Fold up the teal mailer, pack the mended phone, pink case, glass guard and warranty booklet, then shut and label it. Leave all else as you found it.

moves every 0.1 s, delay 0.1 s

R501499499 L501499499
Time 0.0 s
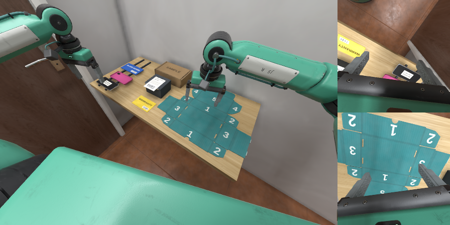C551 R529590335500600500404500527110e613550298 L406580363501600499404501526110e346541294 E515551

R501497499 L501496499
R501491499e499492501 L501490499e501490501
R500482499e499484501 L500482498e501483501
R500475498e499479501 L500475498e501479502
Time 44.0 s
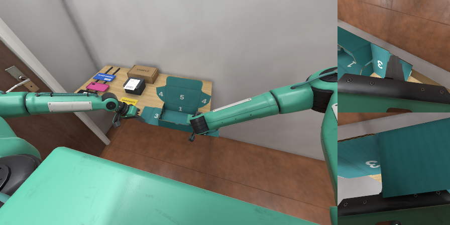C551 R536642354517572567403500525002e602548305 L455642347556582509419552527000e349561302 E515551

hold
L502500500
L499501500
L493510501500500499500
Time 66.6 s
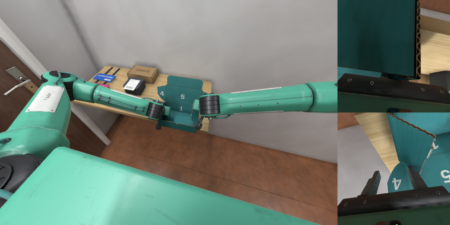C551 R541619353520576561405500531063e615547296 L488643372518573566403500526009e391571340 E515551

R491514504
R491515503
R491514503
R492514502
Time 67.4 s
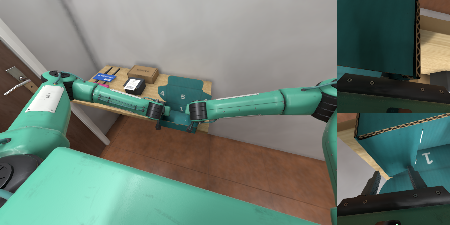C551 R534631356520576562405500531063e608555302 L488643372518573566404500527009e391571340 E515551

R503517499494500502489
R504516499493500502500
R505515499492500502491
R505513499492500502500
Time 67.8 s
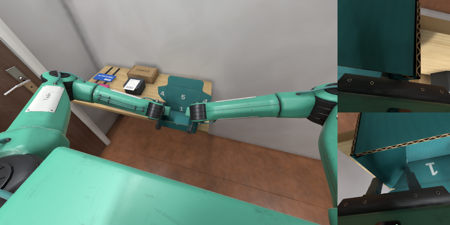C551 R535639356518581556405500531047e608559301 L488643372519573566404500527009e391571340 E515551

R505511499493500502461
R507508498
R510508496498500500500
hold
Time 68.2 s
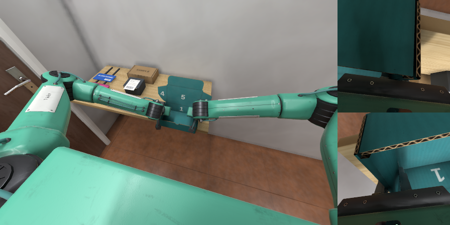C551 R537642356514586549405498531016e611560300 L488643372519573566404500527009e391571340 E515551

hold
hold
R503507500504502498500 L501505501504501500500
R504505502510502496500 L502504501
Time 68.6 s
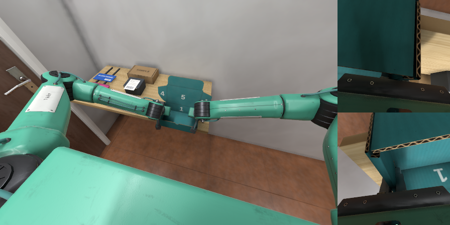C551 R538642356514586549404499529009e612560300 L488643372519573566404500527009e391571340 E515551

R504503503515502495500 L503502501503503499500
R504501503516502495500 L504501502
R504501506514502496500 L504500504503503499500
R505502510510502497500 L505500508
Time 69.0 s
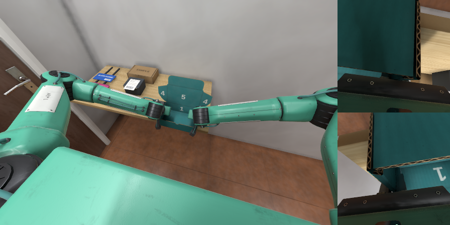C551 R539641356519577561404500529009e611561300 L489643372520573566404500529009e391571340 E515551

R507502519507501498500 L507500516e507497504
R509503526e495501503 L509500523
R511503531 L511500528
R511504531 L511501528
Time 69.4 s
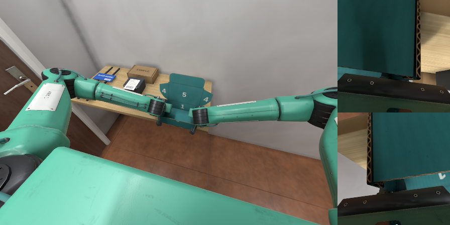C551 R541640363521573565405500531009e610560301 L491642379521572566405500530009e393568342 E515551

R510503528 L509500525
R508502523 L508501520
R504501515 L505504512
R501500507504500499510 L502507504
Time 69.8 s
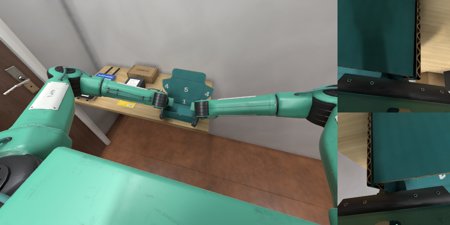C551 R544641373521573565405500531009e609559301 L494642389521573565405500530009e397568343 E515551

R499499503
R498498503
R498501502
R499504501
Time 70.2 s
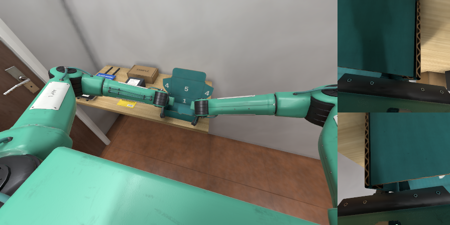C551 R544640374521572566405500530019e608560301 L495642390521573566405500530009e398568343 E515551

R499506500
R499507500
R500509500
R500511500
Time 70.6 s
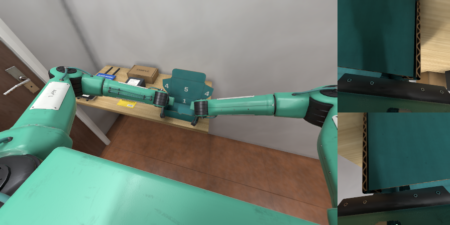C551 R544641375521572566405499530019e608560302 L495642390521573566405500530009e398568343 E515551

hold
hold
hold
R502506501 L502507501
